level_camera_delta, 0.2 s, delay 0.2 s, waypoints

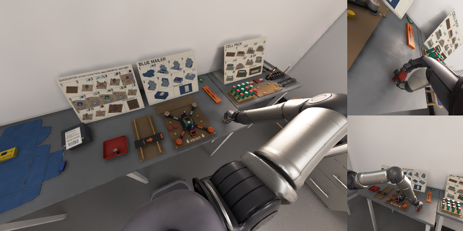R 346 644 410, 0 100 0, 10 0 99, 23, tips 13 22 104, 19 58 105, 5 57 105, -9 35 48. Base. Head -22 55. Camera 665, 0 82 57, 100 0 0

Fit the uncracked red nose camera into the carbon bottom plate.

R493451497500500500485t500515496i499494498m500492497r500500500 B500501500
